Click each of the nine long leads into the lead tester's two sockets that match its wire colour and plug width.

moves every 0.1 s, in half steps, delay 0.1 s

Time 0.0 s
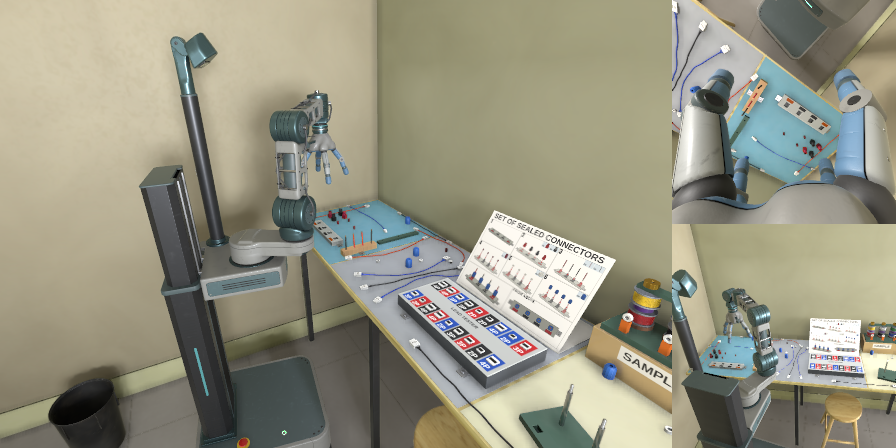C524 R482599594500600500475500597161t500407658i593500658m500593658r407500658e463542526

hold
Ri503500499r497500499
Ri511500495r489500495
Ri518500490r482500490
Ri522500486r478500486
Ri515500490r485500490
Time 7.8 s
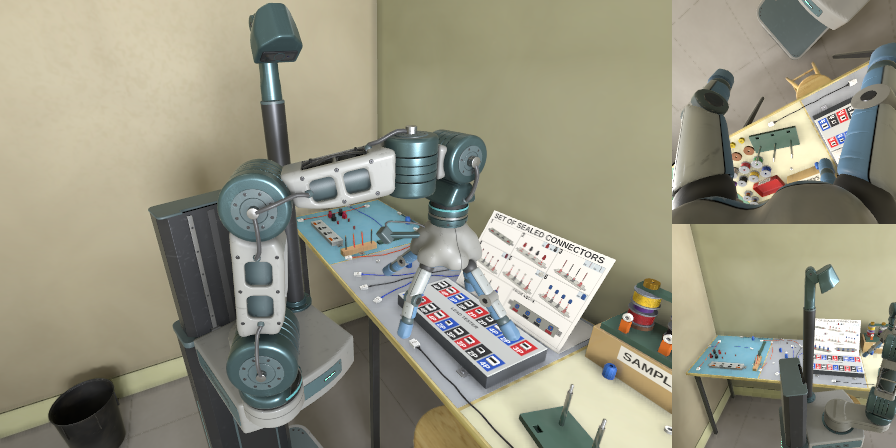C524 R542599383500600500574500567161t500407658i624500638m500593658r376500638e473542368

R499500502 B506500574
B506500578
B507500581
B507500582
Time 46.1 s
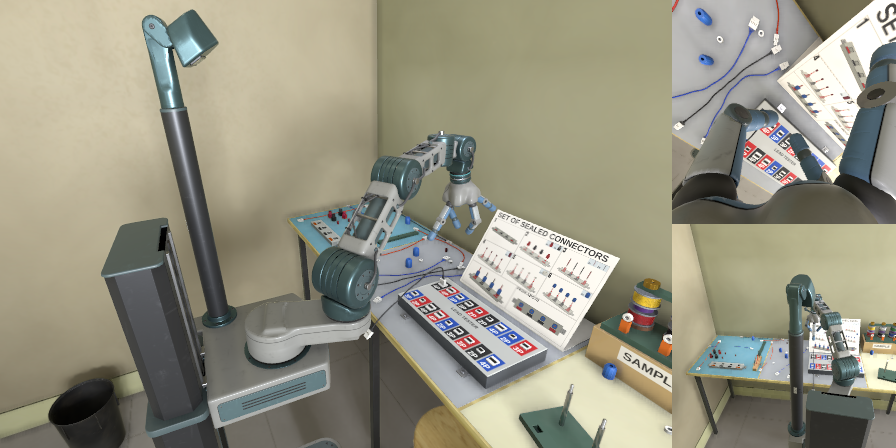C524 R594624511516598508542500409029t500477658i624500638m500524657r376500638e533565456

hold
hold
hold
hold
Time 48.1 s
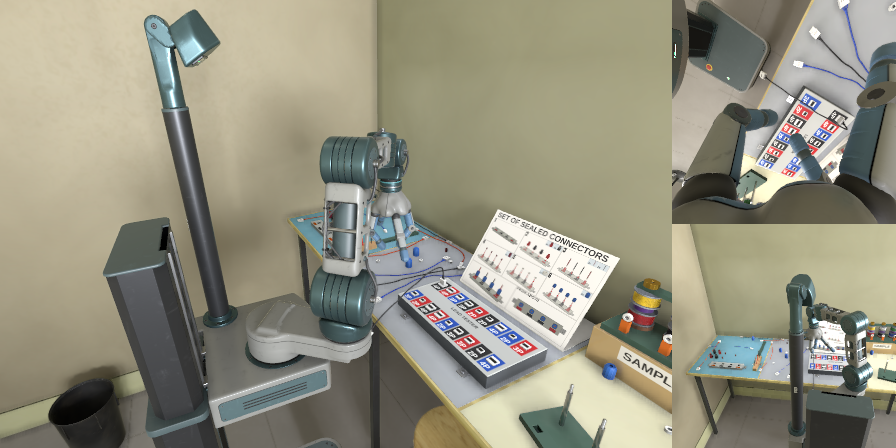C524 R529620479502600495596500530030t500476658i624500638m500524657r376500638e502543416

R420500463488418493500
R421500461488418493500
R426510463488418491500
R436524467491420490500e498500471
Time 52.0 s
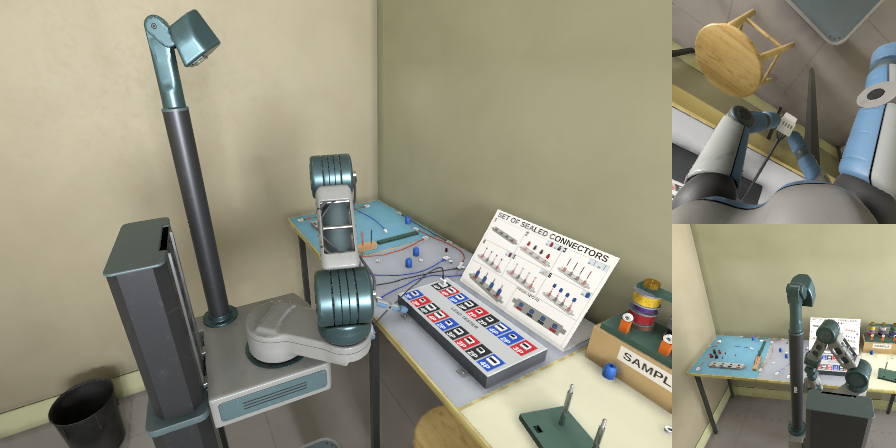C524 R515689471528596508476499597020t500481658i624500638m500520658r376500638e494558444

Rt500503498i499500501m500495497r501500501
Rt500505496i496500504m500490494r503500503
Rt500507496i493500506m500486493r507500506
Rm500488494r507500506
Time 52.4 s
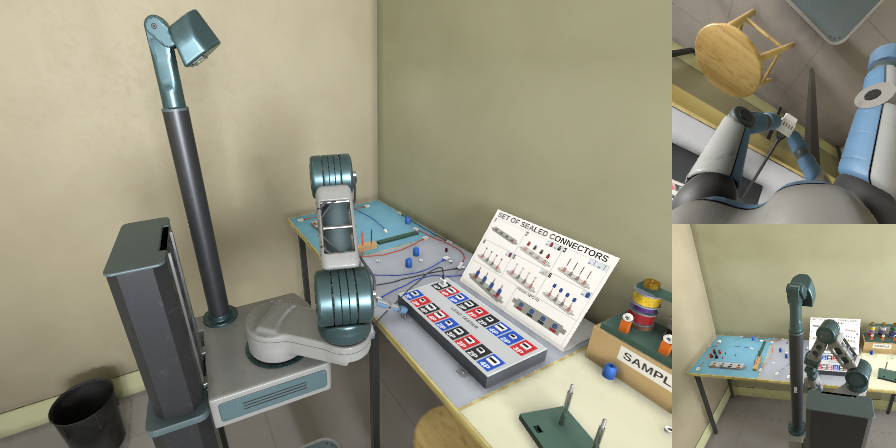C524 R515689471528596508476499597017t500482657i621500641m500518657r379500641e494558444

Ri493500505r507500505
Ri493500505r507500505
Ri493500505r507500505
Ri493500505r507500505
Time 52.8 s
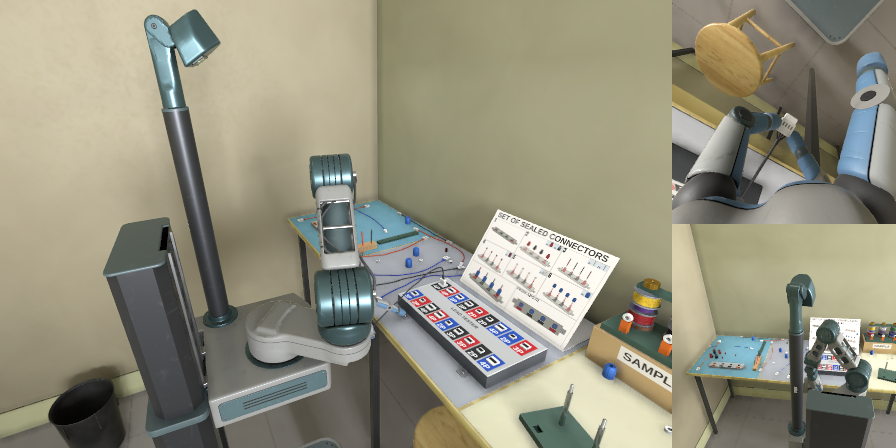C524 R515689471528596508476499597017t500482657i613500647m500518657r387500647e494558444

Ri493500505r507500505
R500494500t500506498i493500504m500490496r507500504
R500482500t500505498i493500504m500491496r506500504
R500464500i494500504m500492497r505500503
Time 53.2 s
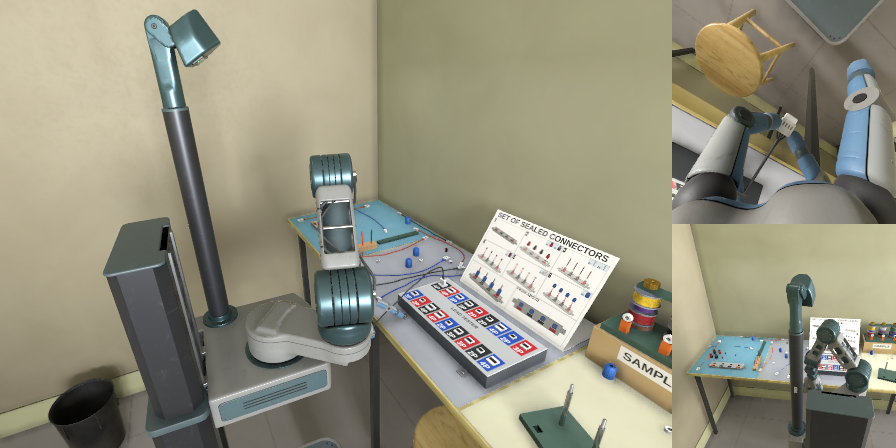C524 R515687471528596508476499597017t500482657i604500652m500518657r395500652e494557443

R500446500t500504498i494500503m500493497
R504428500i497500501r500500499
R510410497501498498500i501500499r499500499
R529410492500494494500i502500499r500500499
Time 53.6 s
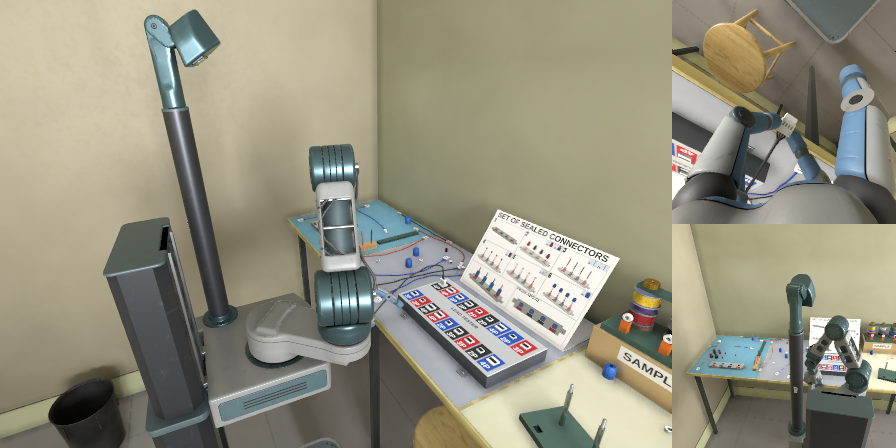C524 R516672471528596508475499597018t500482657i600500655m500519657r397500653e495548429

R557428485502490490500i502500499r501500500e506480417
R584450481503486486500t500503499e505492431
R597466477504482484500i501500499r499500500e505498448
R601482487504482484500i502500499m500493497e513502473
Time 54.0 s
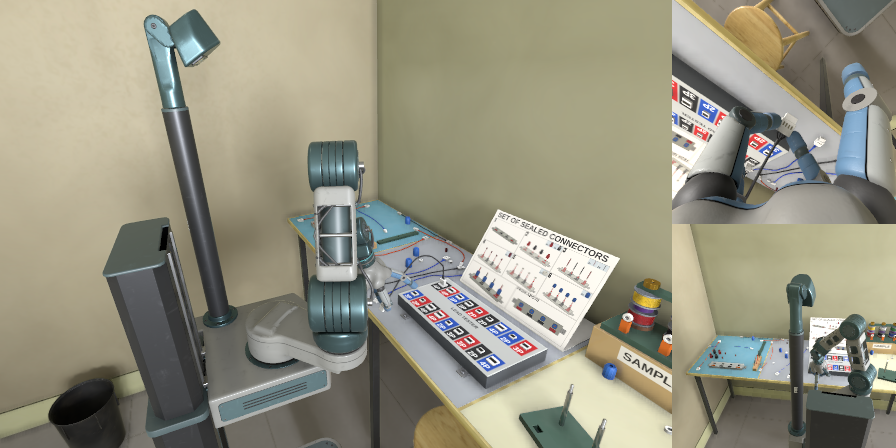C524 R532660467535593513466499594018t500482657i602500654m500519657r398500653e497545414

R603496500505486487500
R599508514504492491500
R594516529502498494500
R579518534502500494500
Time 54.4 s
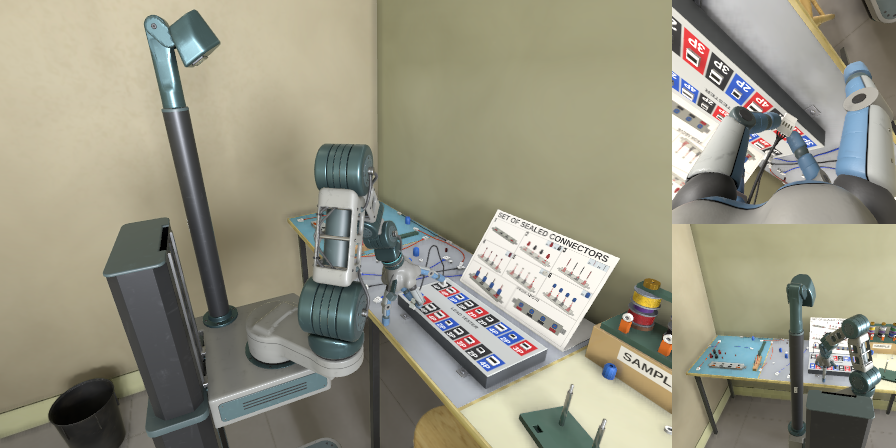C524 R553661469540590518459500591018t500482657i604500653m500518657r397500653e504548417

R563514530503500493500
R545510522503500493500t500504498m500494497r499500499
R528506515504500495500
R515502510
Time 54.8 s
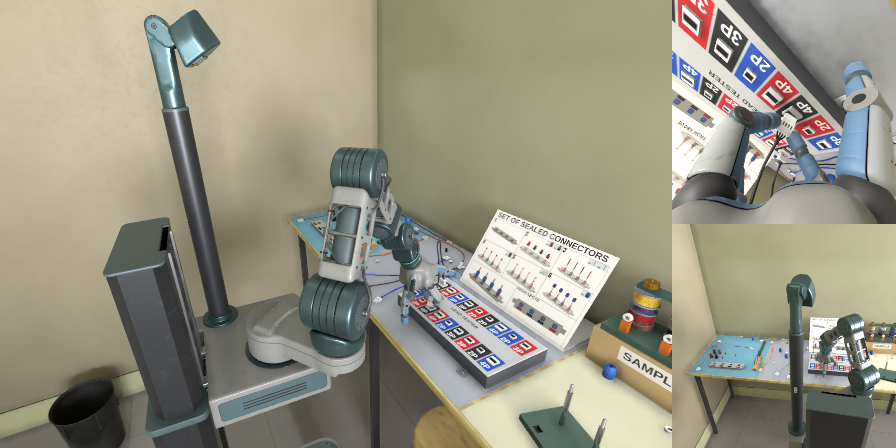C524 R564663474543588519459500591018t500482657i604500653m500518657r396500653e509551423

R505500504501500498500
hold
hold
hold
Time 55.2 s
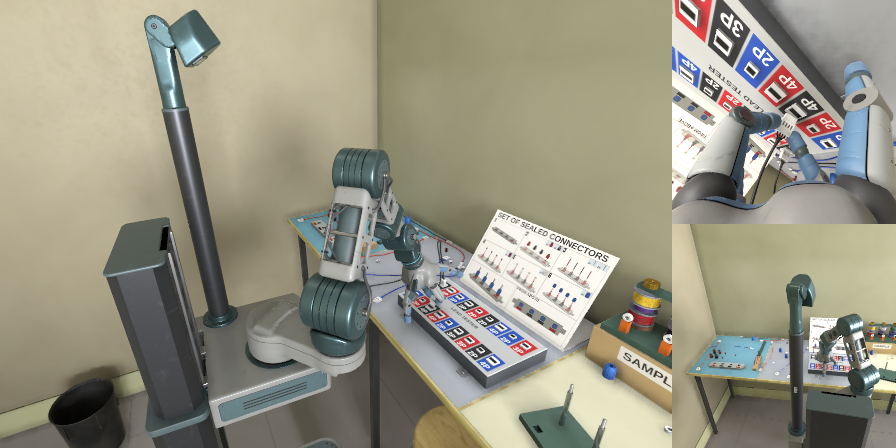C524 R564663474544588520459500591018t500482657i604500653m500519657r396500652e510551424

hold
R500502500502506501500
R500504500504514501500
R498504499504518501500
R497504501506518502500
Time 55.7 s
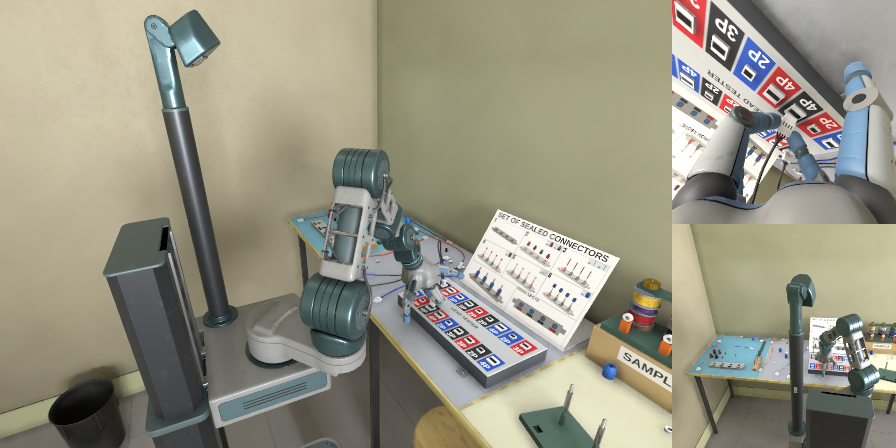C524 R564664474545587518467498594018t500482657i604500653m500519657r396500652e510552425

R497504501506514502500
R498504499504512501500
R498506499
R498510499
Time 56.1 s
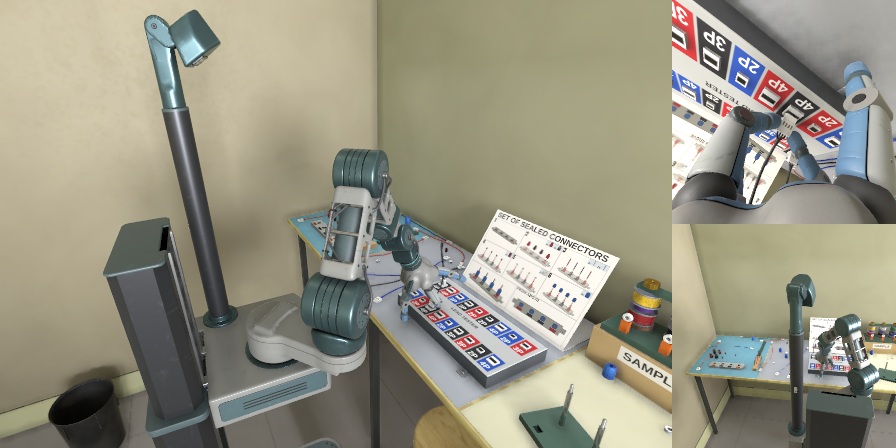C524 R564665474546587516475495597018t500482657i604500653m500519657r396500652e510552427

R496508499497500501500
R493502497
R491500496495500502500
R489500496
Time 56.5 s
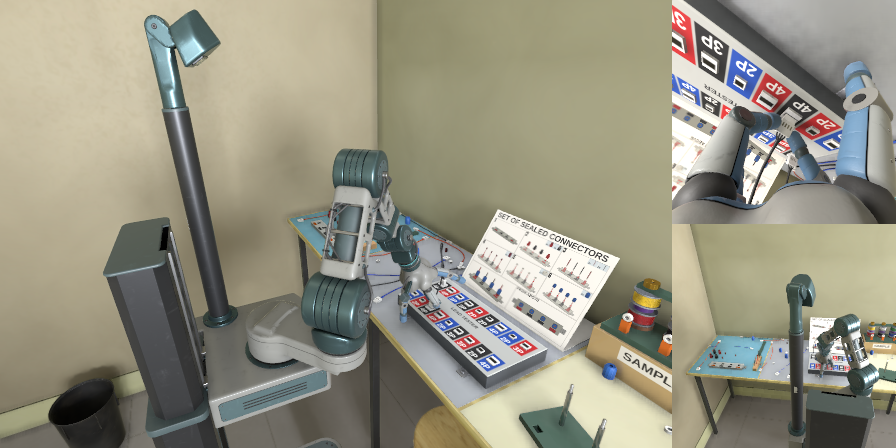C524 R563665474545588515475496597018t500482657i604500653m500518657r396500652e509552427

R491500496497500503500
R491500495497500503500
hold
hold
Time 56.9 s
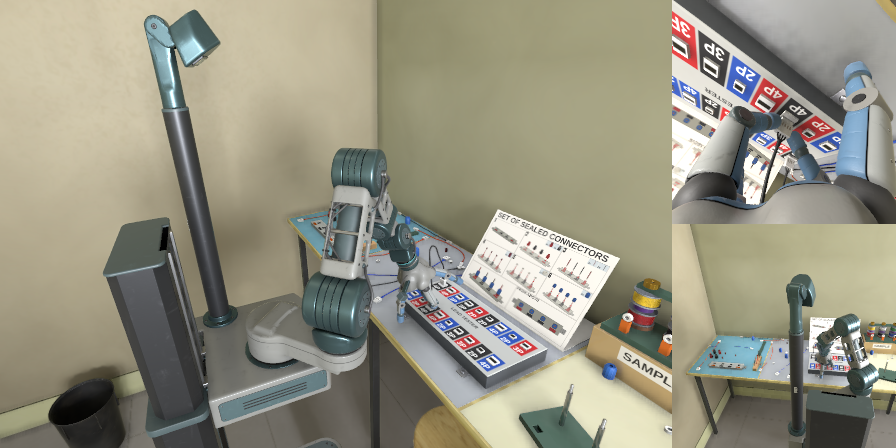C524 R561665473544589513475498597018t500482657i604500653m500518657r396500652e509552427

hold
hold
R499502497498496499500t500509495i503500498m500486493r498500499
R500504496498492499500t500517491i502500499m500475485
R501508496499494502500t500522487i499500500m500467478r501500501
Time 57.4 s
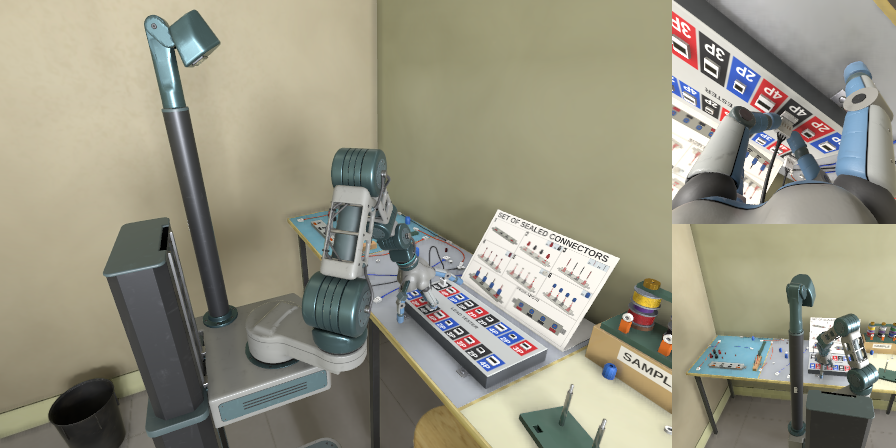C524 R561666473544589513473499596016t500483656i605500652m500518657r395500652e509552427

R503512497i495500502r505500503
R503518497t500520488i494500503r506500503
R503524497i495500503
R503522497r504500502
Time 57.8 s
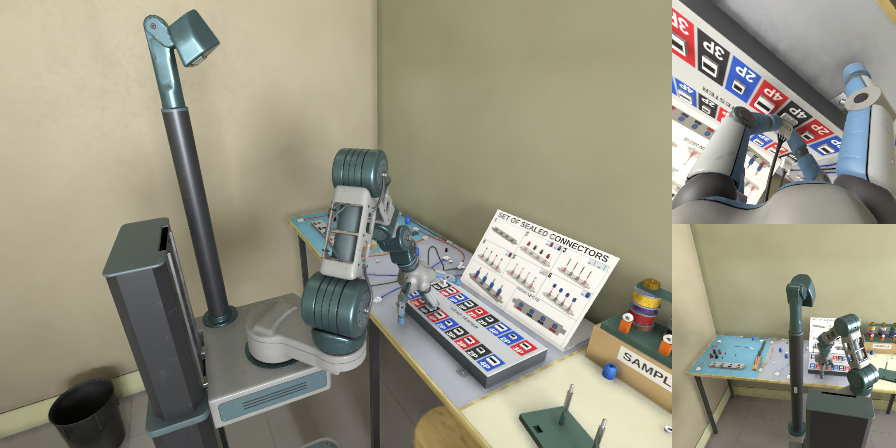C524 R561667473543589515471498596015t500484656i601500654m500518656r399500654e510552428

hold
hold
R501506498
R501500498i499500500m500469479
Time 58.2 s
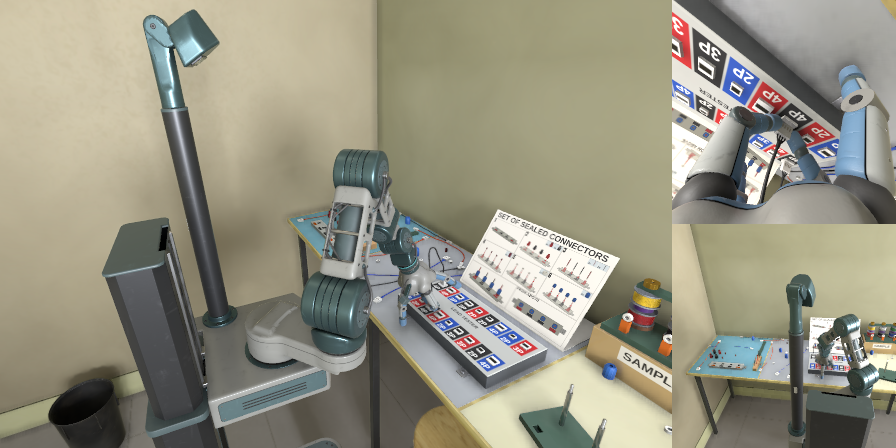C524 R561668473543589515471498596015t500484656i598500655m500517656r402500656e510553428

Rt500514492i506500497m500476486r494500497
Rt500502498i515500491m500492496r485500491
Rt500494501i520500488m500504501r480500487
Rt500493502i517500488m500506502r482500488
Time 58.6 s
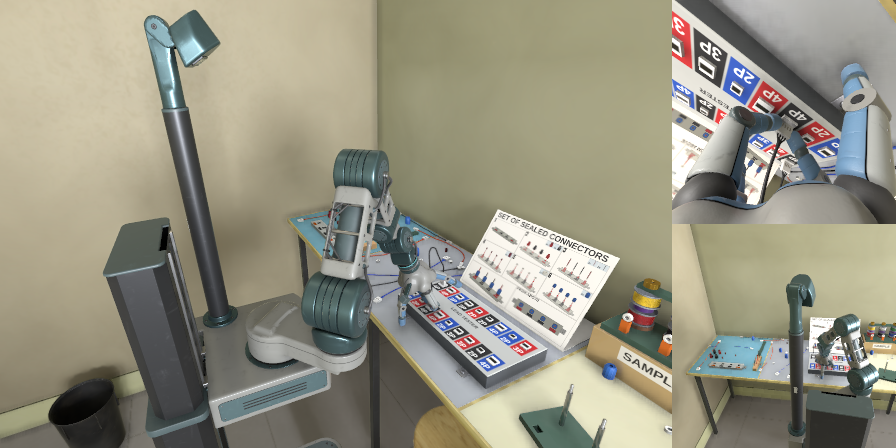C524 R561668473543589515471498596017t500482656i607500651m500518656r393500651e510552428

R501500496t500493502i513500490m500506501r488500491
Rt500497501i508500493m500505501r492500493
R500498500m500502500
R500498500m500499500
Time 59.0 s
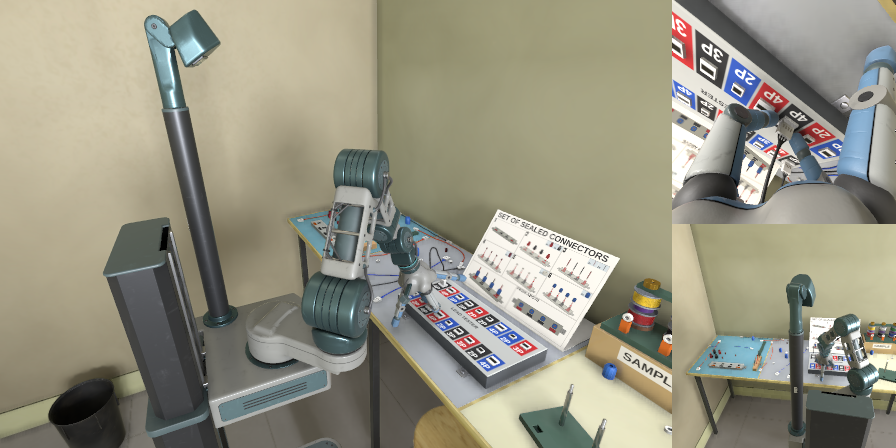C524 R562668472543589514472498596029t500477657i623500639m500525658r377500640e510552428

R498492499499500504500m500499500
R494486498496500509500
R491478496494500517500
R487468495491500524500
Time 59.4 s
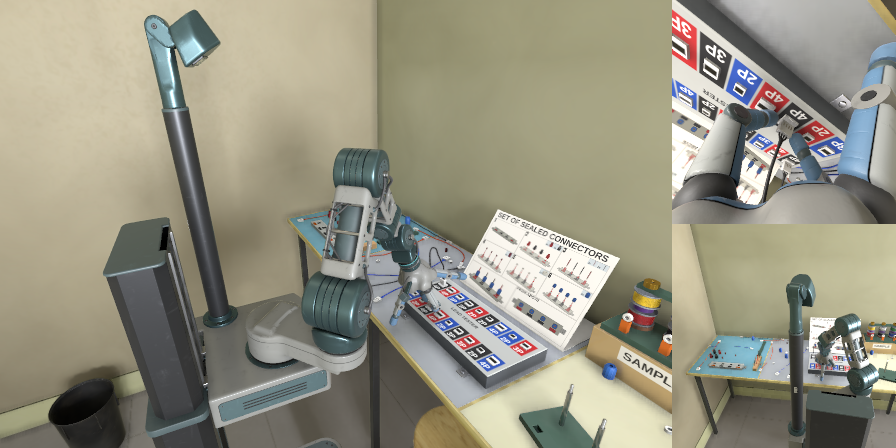C524 R561666472539591512472499596029t500476657i624500638m500524658r376500638e510551425

R476456491490500532500
R463446484489500534500
R443440474491500531500
R425438467493500523500
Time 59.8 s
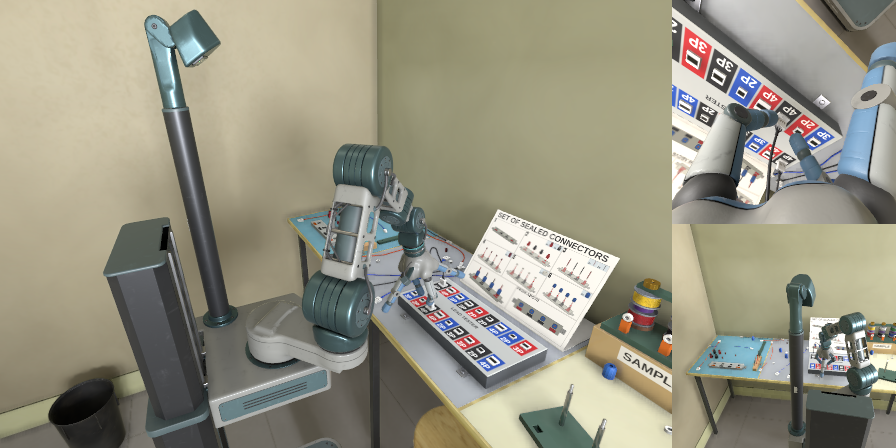C524 R554656469518598506472500596029t500476657i624500638m500524658r376500638e509547418

R411442460496500511500
R409446457
R420440463499500497500
R436432471
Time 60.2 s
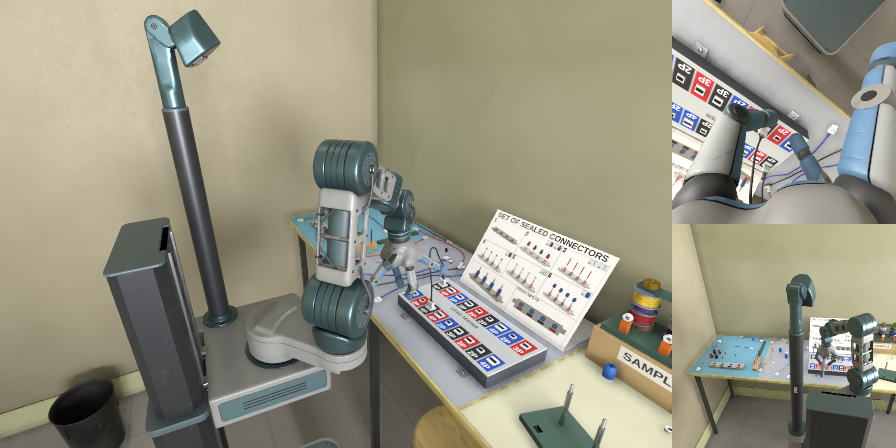C524 R536644461512599504472500596029t500476657i624500638m500524658r376500638e498542402

R456432481501500498500
R473440487
R487464495
R496486500
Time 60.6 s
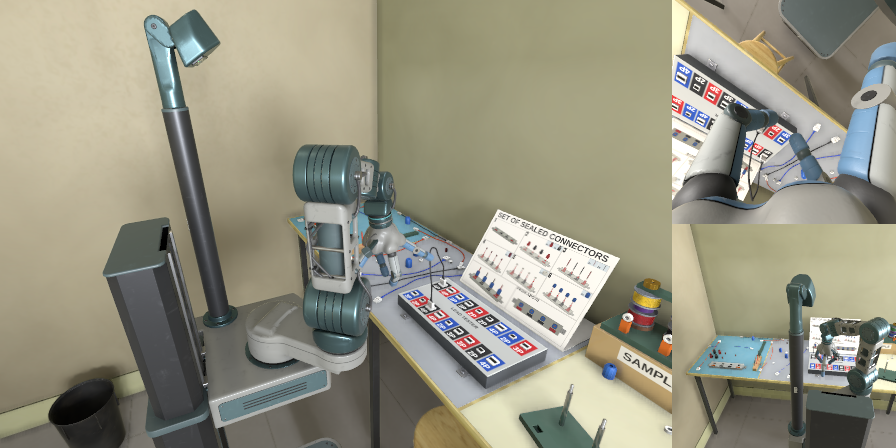C524 R528630457514599505472499596029t500476657i624500638m500524658r376500638e494542391

hold
hold
hold
B504500500
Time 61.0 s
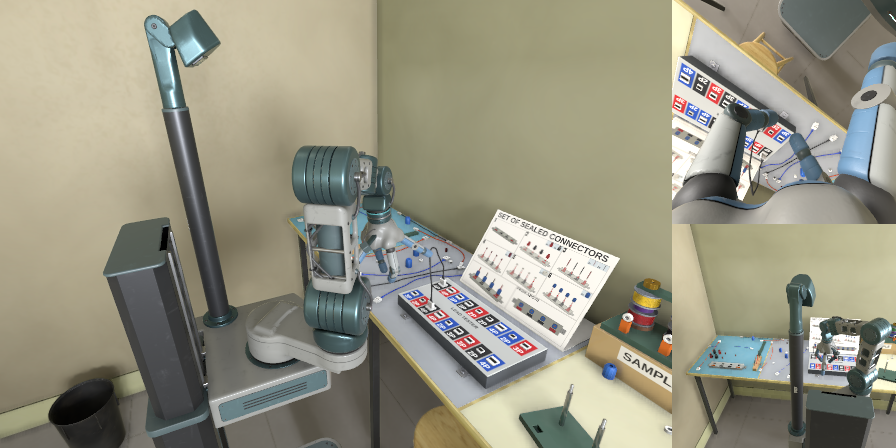C524 R527630457513599504472500596029t500476657i624500638m500524658r376500638e494542392

B514500500
B523500500
B523500500
B512500500
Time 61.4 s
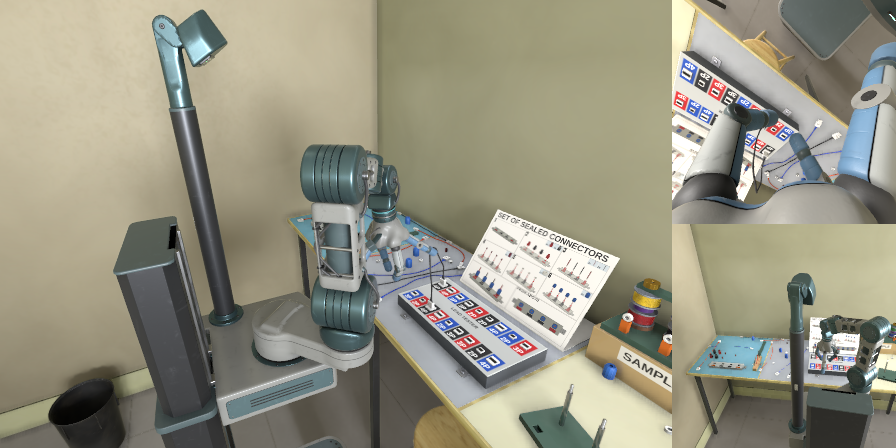C524 R534630460513599504472500596029t500476657i624500638m500524658r376500638e501542394

hold
hold
hold
hold
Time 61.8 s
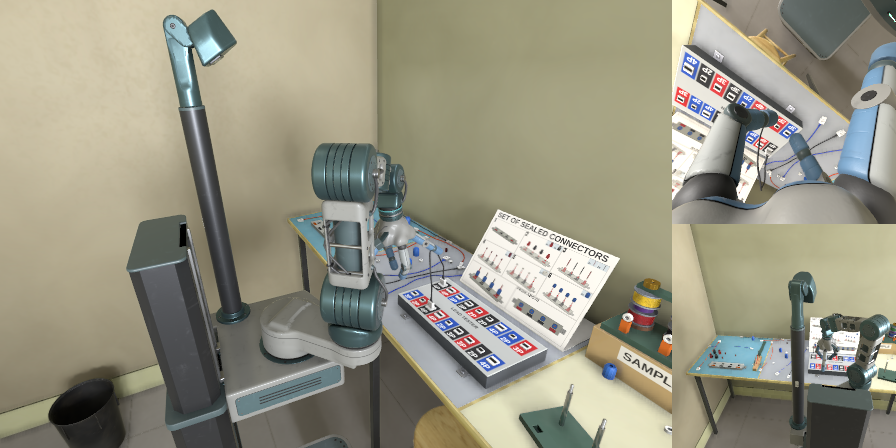C524 R535630460513599504472500596029t500476657i624500638m500524658r376500638e502542395

hold
hold
hold
R495498518500502500500
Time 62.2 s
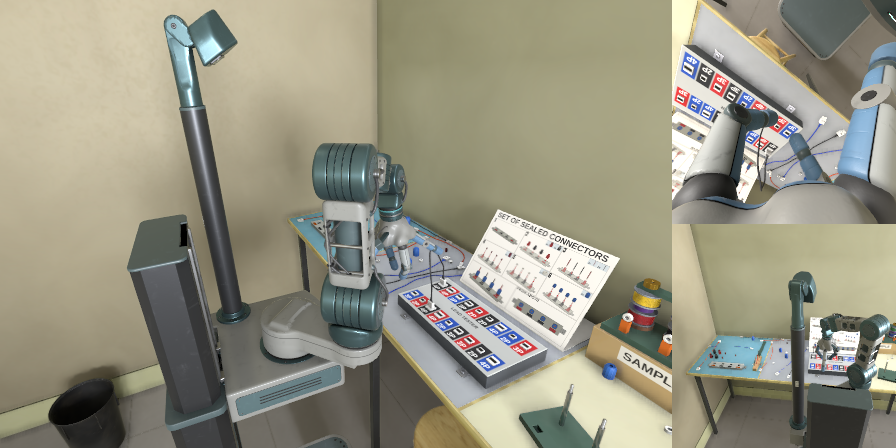C524 R535630461513599504472500596029t500476657i624500638m500524658r376500638e502542395

R490494537499506502500
R484490558499508504500
R480488576499510504500
R474486597499514504500
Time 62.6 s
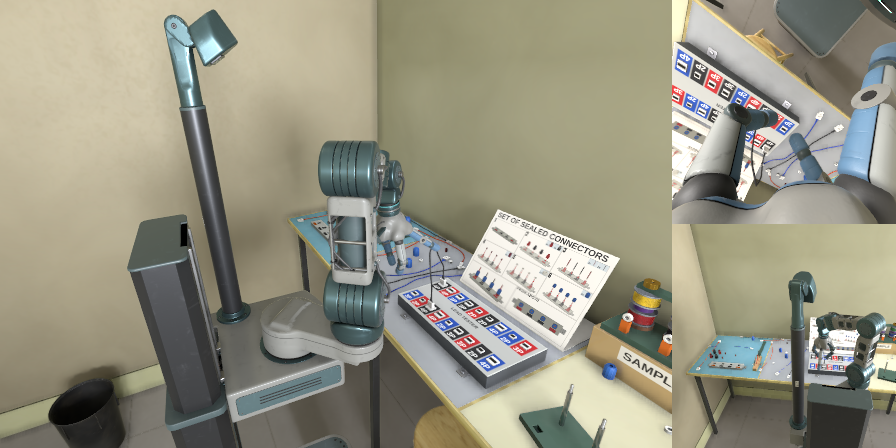C524 R533628469512599503476500597029t500476657i624500638m500524658r376500638e505542404

R469484615499516504500
R465488626498518506500
R464494630500518506500
R464512628500518506500
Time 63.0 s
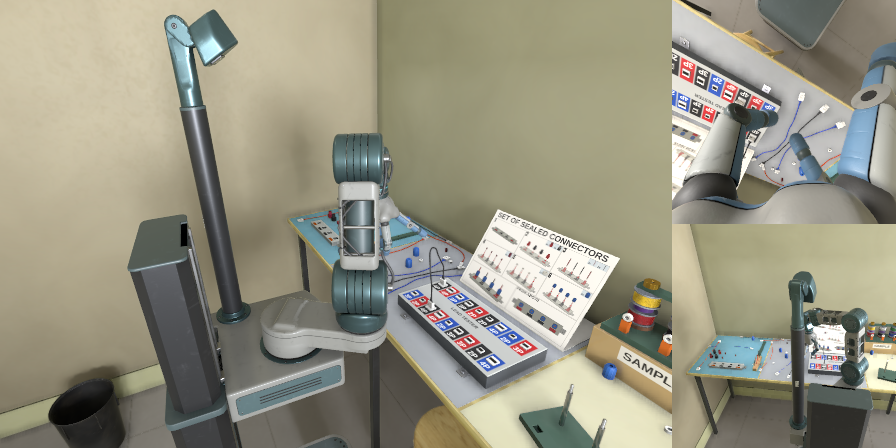C524 R526625494508600500489501599029t500476657i624500638m500524658r376500638e509544429

R466534622500516504500
R472566607500514504500
R476592591502512505500
R478608579503512503500e501548592
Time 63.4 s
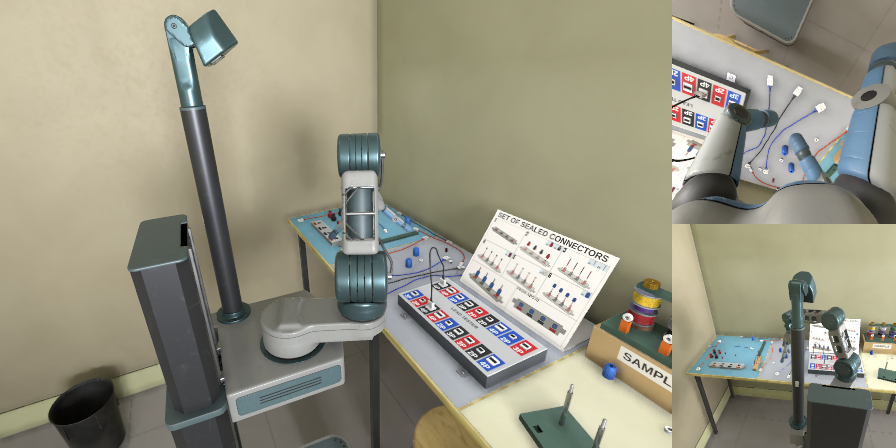C524 R519635518504600498500502600029t500476657i624500638m500524658r376500638e510551454

R479612571503510503500e501554588
R482606564503508503500e501556582
R487594557503508503500e502554569
R489578545503506503500
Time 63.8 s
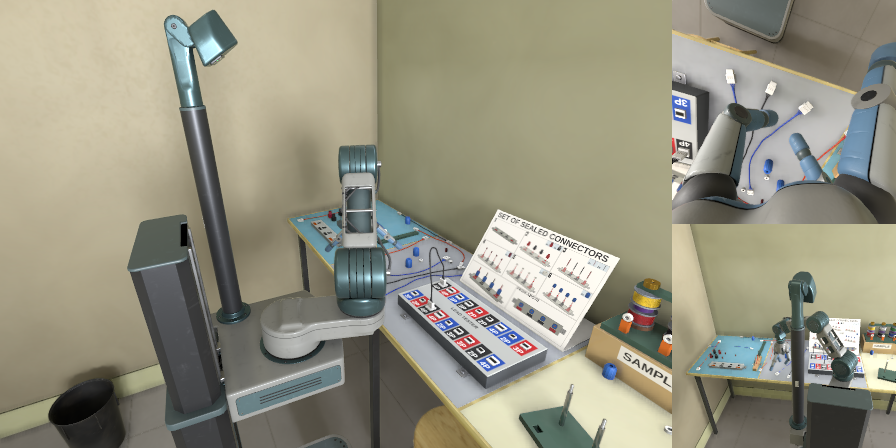C524 R515657533502600497508502600029t500476657i624500638m500524658r376500638e510563472

R491562535502506501500
R493542525502504501500
R496526516
R500510506
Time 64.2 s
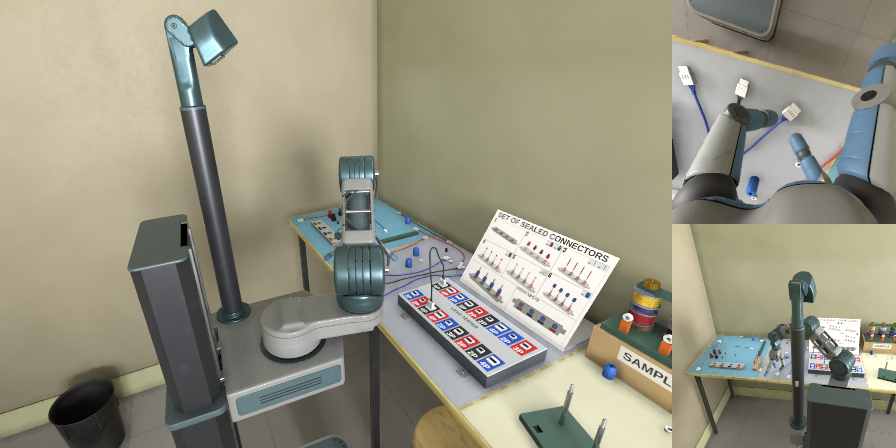C524 R513669540500600498512502599029t500476657i624500638m500524658r376500638e510569480

hold
hold
R501500498
hold
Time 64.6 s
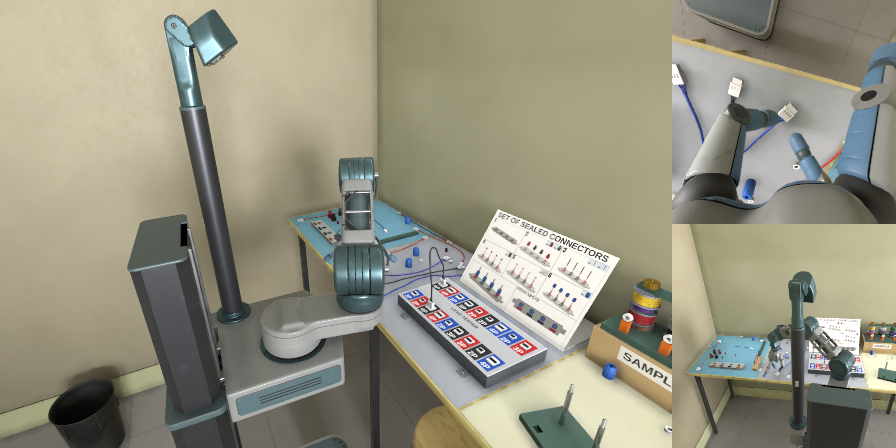C524 R513670541500600498511502599029t500476657i624500638m500524658r376500638e510569480

hold
hold
R500508500
R500518500502500501500
R499528497
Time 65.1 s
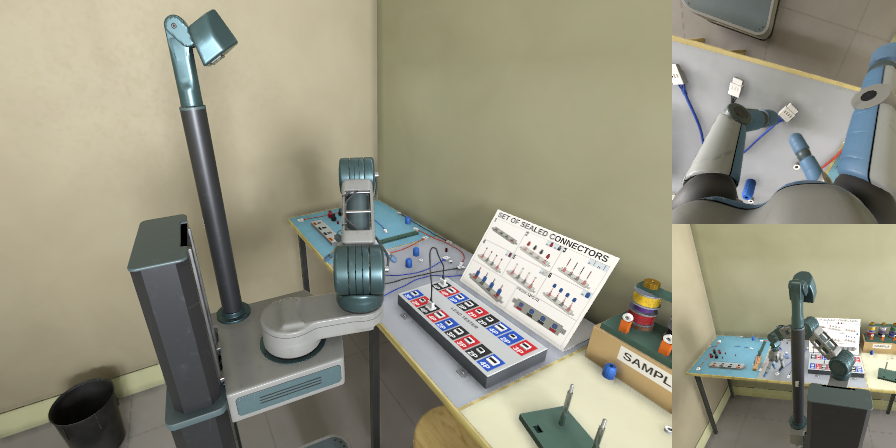C524 R513671541500600498511502599029t500476657i624500638m500524658r376500638e510570480

R499530497504500501500
R501528498
R500526500
R500518500
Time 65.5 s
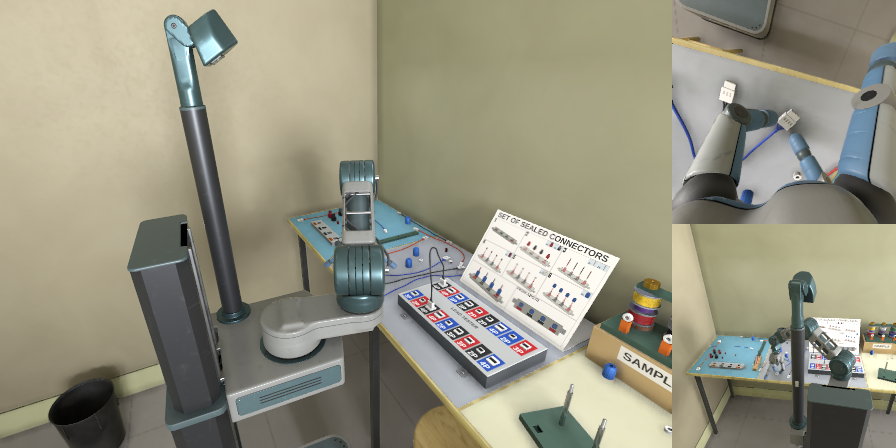C524 R513677540500600500511500599029t500476657i624500638m500524658r376500638e510572481

R500512500
R501506498
hold
hold
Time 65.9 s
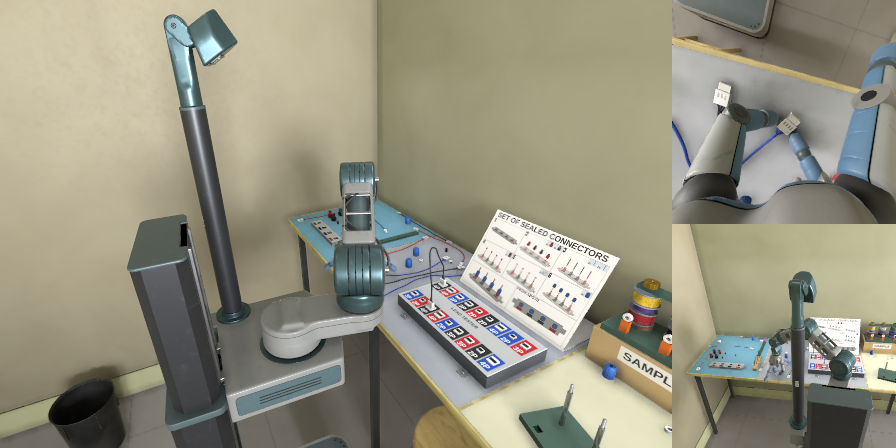C524 R513679541500600501511500599029t500476657i624500638m500524658r376500638e510572481

Rt500505500m500495500
hold
Rt500505500m500495500
Rt500505500m500495500
Rt500505500m500495500
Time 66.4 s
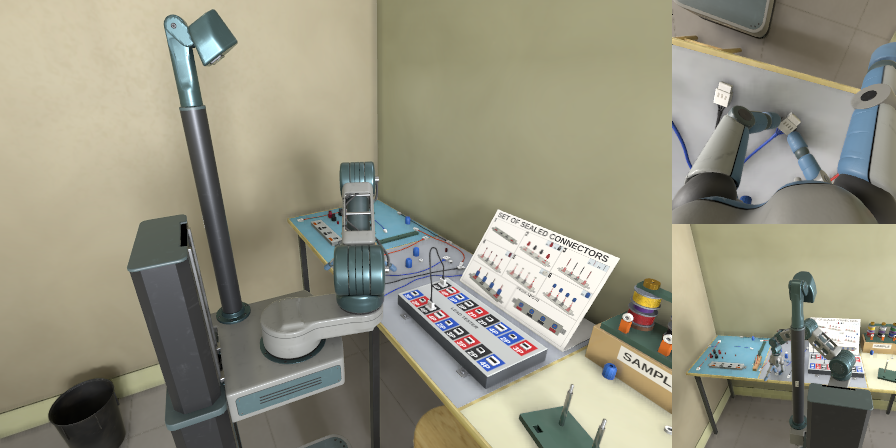C524 R513679541500600501511499599019t500482658i624500638m500520658r376500638e510572481

Rt500501499m500498499
Rt500503498i499500501m500493497r501500501
Rt500506496i496500504m500489494r504500504
Rt500508496i493500506m500487494r507500506
Ri493500506m500488494r507500506
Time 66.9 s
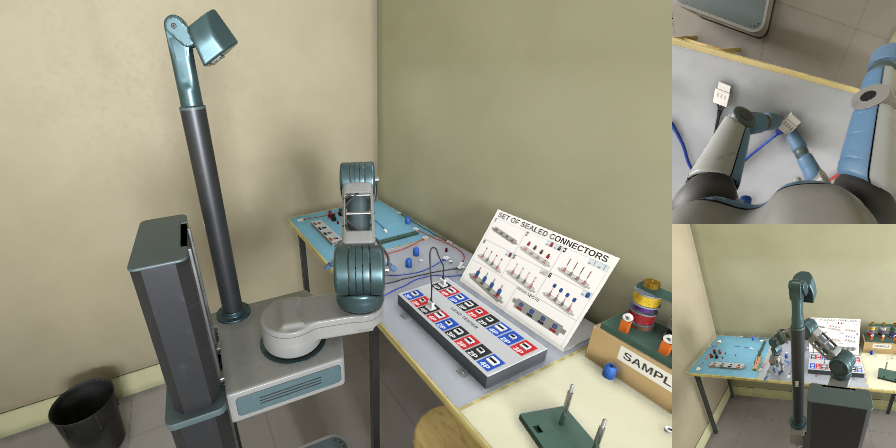C524 R513679541500600501511499599016t500483657i622500640m500518657r378500640e510572481

Ri493500505r507500505
Ri493500505r507500505
Ri493500505r507500505
Ri493500505r507500505
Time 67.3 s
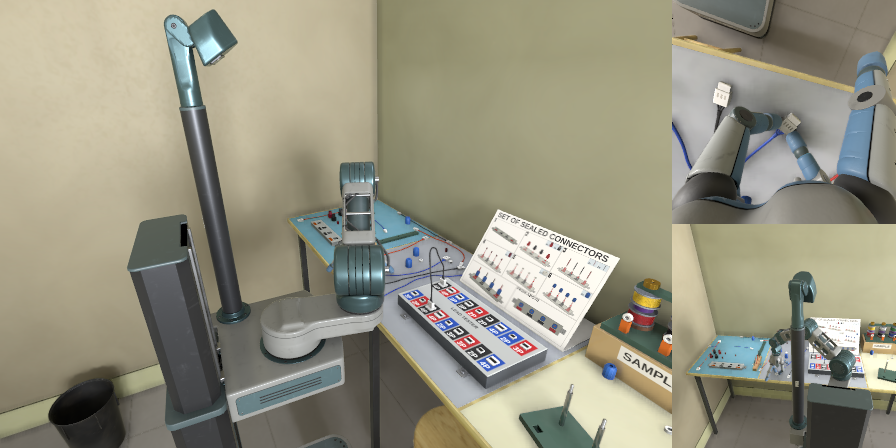C524 R513679541500600501511499599016t500483657i613500647m500518657r387500647e510572481

R501498498t500506497i493500505m500489495r507500505
R501490498i493500504m500490495r507500504
R500472500
R500452500t500506498m500491496
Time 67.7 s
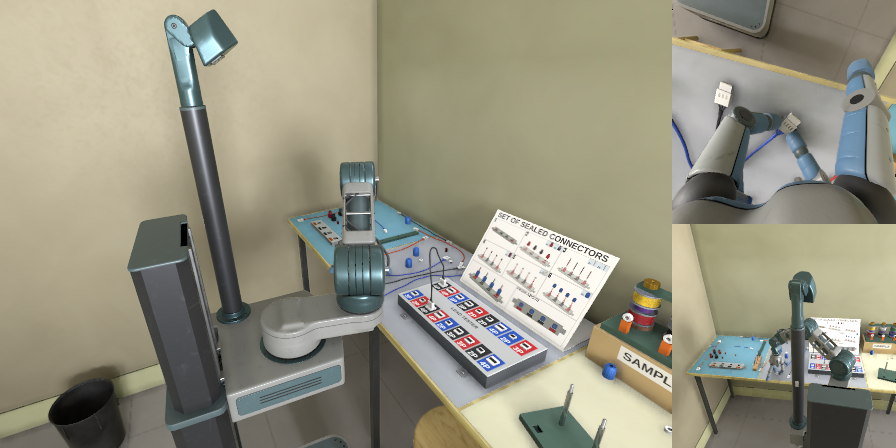C524 R513678541500600500511500599016t500483657i605500652m500518657r395500652e510571481

R506434502i496500502r504500502
R518418505i495500502r505500502
R532402510
R548390514t500505497i496500502r504500502
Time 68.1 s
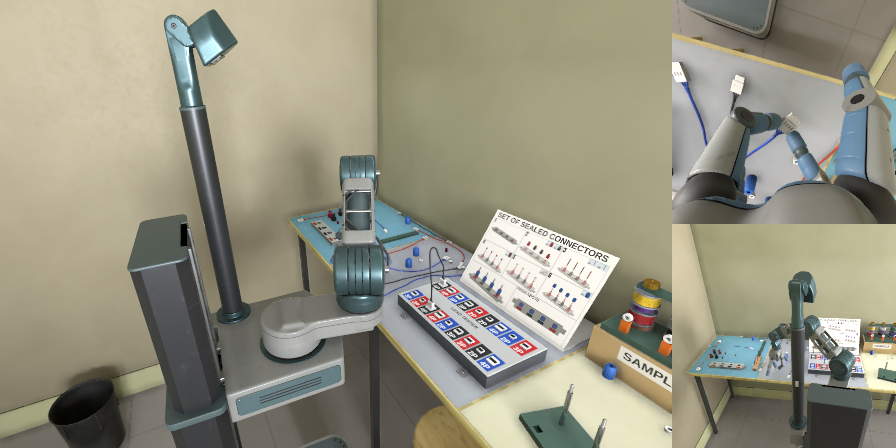C524 R515663541500600500511500599016t500483657i600500655m500518657r400500655e511564476

R561384519
R567384521
R572388523501502498500
R578394525504502495500e518504513
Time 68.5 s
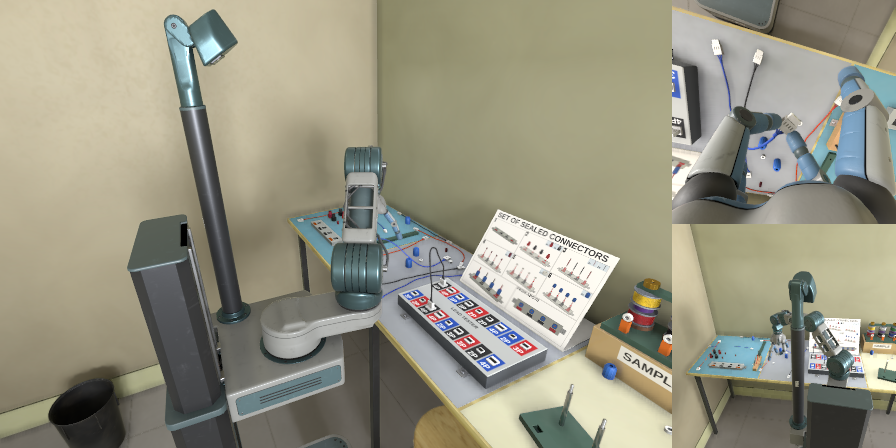C524 R528638545499600501512499599016t500483657i597500656m500518657r403500656e516560475

R586400526512502492500
R592408528519502488500
R596414528525504484500
R601422532527504478500
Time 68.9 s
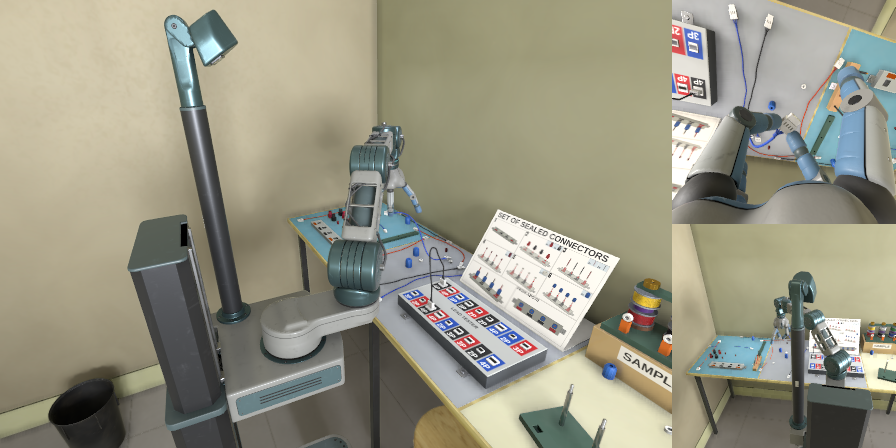C524 R547617551506599511513488599016t500483657i597500656m500518657r403500656e519560476

R603424533528506476500
R599420531527508478500
R585406524527510478500
R562390517529510479500
